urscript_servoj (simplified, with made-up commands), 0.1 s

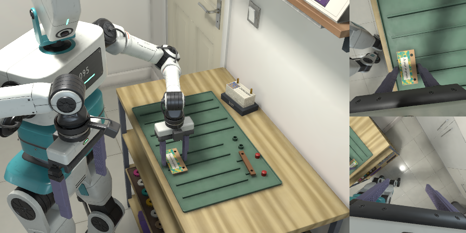R joints -12 127 32 104 -51 95 -150, 372 -347 405, 0 0 -100, 0 -100 0, 128. L joints 37 48 -61 121 -125 95 17, 343 200 23, 0 0 -100, 72 69 0, 68. Torso joints 392. Base. Camera 837 -898 1149, -32 72 -61, 91 41 0
right: servoj([-0.2024, 2.2173, 0.5507, 1.8119, -0.8860, 1.6608, -2.6190])
right: rq_move(0)
left: servoj([0.6487, 0.8313, -1.0597, 2.1162, -2.1835, 1.6649, 0.2906])
left: rq_move(119)
set_torso([0.392])
set_base([0.000, 0.000, 0.0000])

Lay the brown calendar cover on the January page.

left: rq_move(151)
set_base([0.000, 0.000, -0.0004])
